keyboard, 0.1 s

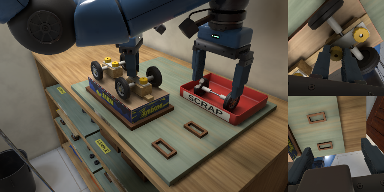R 153 232 434, 0 100 0, 60 0 -80, 94. L -44 293 645, 0 100 0, -22 1 -98, 25. Base. Camera 1248, -2 52 86, 100 3 0

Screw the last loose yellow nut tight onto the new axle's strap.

L> f3 x6
